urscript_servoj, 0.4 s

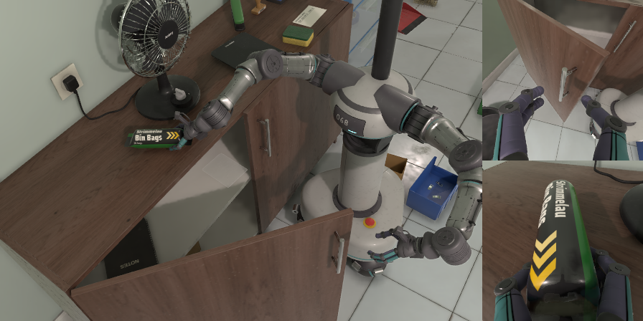R joints 126 14 27 53 97 60 -11, 536 -298 799, 54 -59 -60, -73 -68 0, 42, tips 0 -27 95, 8 30 97, -8 22 97. L joints 135 53 20 58 6 -79 -5, 404 310 770, 29 -78 -55, -93 -35 1, 42, tips 0 27 97, 8 -26 97, -8 -26 97. Torso joints 16. Camera 938 554 1728, -39 -53 -75, -73 68 -10
servoj([2.2036, 0.2436, 0.4752, 0.9211, 1.6864, 1.0419, -0.1891]) # right
rq_move(126) # right
set_thumb([0.000, -0.027, 0.095]) # right
set_index([0.008, 0.030, 0.097]) # right
set_middle([-0.008, 0.022, 0.097]) # right
servoj([2.3531, 0.9177, 0.3478, 1.0122, 0.1105, -1.3848, -0.0845]) # left
rq_move(126) # left
set_thumb([0.000, 0.027, 0.097]) # left
set_index([0.008, -0.026, 0.097]) # left
set_middle([-0.008, -0.026, 0.097]) # left
set_torso([0.016])

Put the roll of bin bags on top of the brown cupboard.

servoj([2.2102, 0.2404, 0.4818, 0.9116, 1.6937, 1.0537, -0.2034]) # right
rq_move(51) # right
set_thumb([0.000, -0.042, 0.095]) # right
set_index([0.008, 0.041, 0.097]) # right
set_middle([-0.008, 0.042, 0.095]) # right
servoj([2.0592, 0.8659, 0.4669, 1.0248, 0.2168, -1.2927, -0.2890]) # left
rq_move(125) # left
